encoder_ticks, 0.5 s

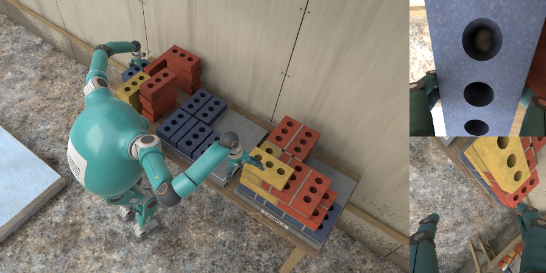R joints 101 134 -60 105 -78 97 -155, 309 -595 467, 26 -26 -93, 85 -39 35, 126, tips 0 -75 146, 12 74 147, -12 74 147. L joints 71 78 -81 53 -75 62 -91, 487 614 36, -1 7 -100, 17 -98 -7, 96, tips 0 61 145, 12 -53 147, -12 -53 147. Torso joints 435. Base. Camera -315 -1028 1704, 40 44 -80, 78 -63 4
3202,3571,1370,3240,1156,3157,284,126,0,-75,146,12,74,147,-12,74,147,2855,2938,1121,2653,1189,2754,1016,96,0,61,145,12,-53,147,-12,-53,147,435,0,0,2048

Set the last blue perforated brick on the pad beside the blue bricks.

3202,3575,1364,3240,1156,3152,281,126,0,-75,146,12,74,147,-12,74,147,2873,2977,1130,2693,1187,2779,1027,81,0,21,142,12,-23,144,-12,-22,144,436,0,0,2048
